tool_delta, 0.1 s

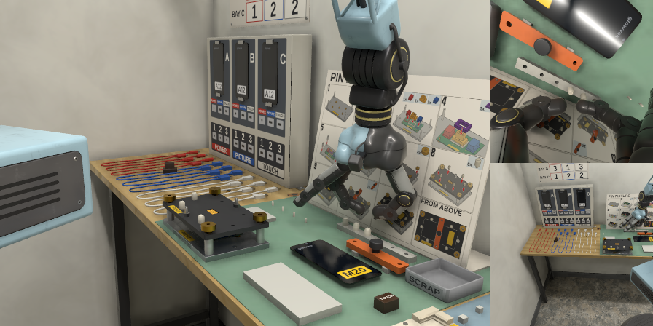R 225 298 835, 6 99 16, -84 -4 54, 14, tips 0 -19 158, 30 125 157, 0 18 160, -30 125 157. Base. Camera 350, 0 23 97, 100 0 0

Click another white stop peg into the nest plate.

R500501500500499500501t500500500i500499500m500500500r500500500
